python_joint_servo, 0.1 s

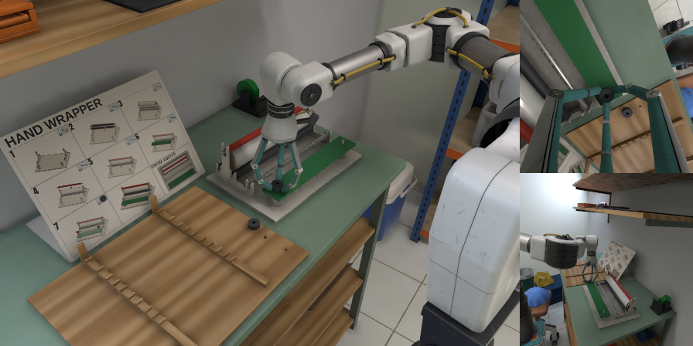R joints 88 40 -97 118 83 -83 -48, 513 -104 915, 0 0 -100, -59 81 0, 23, tips 0 -18 199, 17 9 199, -15 9 198. Torso joints 390. Base. Camera -79 510 1616, 57 -54 -62, -68 -73 1
arm.servo_j([1.529, 0.697, -1.698, 2.053, 1.444, -1.446, -0.837])
arm.gripper.move(0.023)
arm.move_thumb(0.000, -0.018, 0.199)
arm.move_index(0.017, 0.009, 0.199)
arm.move_middle(-0.015, 0.009, 0.198)
torso.move(0.390)
base.move(0.000, 0.000, 0.000)

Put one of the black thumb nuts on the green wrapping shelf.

arm.servo_j([1.502, 0.698, -1.666, 2.050, 1.438, -1.463, -0.204])
arm.gripper.move(0.008)
arm.move_thumb(0.000, 0.001, 0.192)
arm.move_index(-0.009, -0.004, 0.188)
arm.move_middle(0.007, -0.006, 0.188)
